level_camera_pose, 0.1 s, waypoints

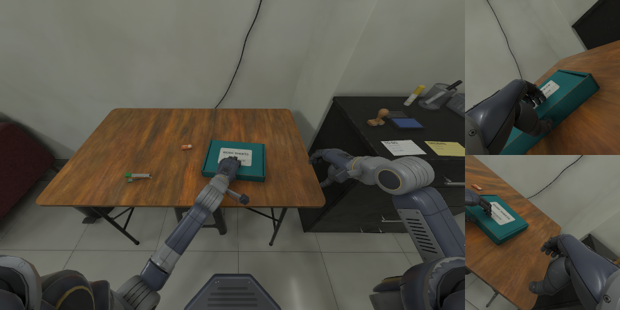R 289 466 339, -12 98 16, -16 -17 97, 70, tips 15 4 124, 21 89 126, 4 89 125, -12 89 121, -28 91 109. L 13 591 434, 18 85 50, -29 53 -80, 41, tips 15 -19 124, 21 -75 126, 4 -74 125, -12 -75 122, -28 -77 109. Base. Head 0 48. Camera 637, 0 74 67, 100 0 0
R572616335488598516484483597070t500500500i500500500m500500500r500500500l500500500 L503648358518585550471553420041t500500500i500500500m500500500r500500500l500500500 B500500500 E500500

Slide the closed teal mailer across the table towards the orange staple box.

R572616335488598515484483597070m500499500 L504648374518585550471553420041t500498500m500500501 B499500500 E499500
